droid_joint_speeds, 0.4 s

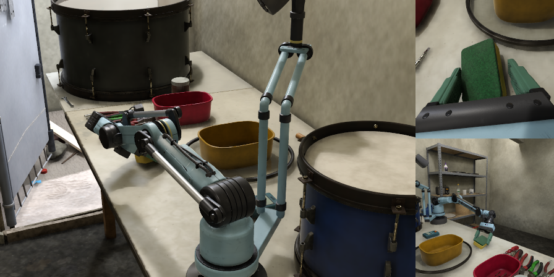R joints 34 81 110 -50 87 -92, 404 -464 826, -38 -66 -64, -87 50 0, 80. Camera -335 873 1561, 36 -84 -41, -92 -39 -1

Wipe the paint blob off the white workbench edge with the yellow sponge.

[-0.04, -0.32, -0.10, 0.01, 0.04, 0.02, 0.00]
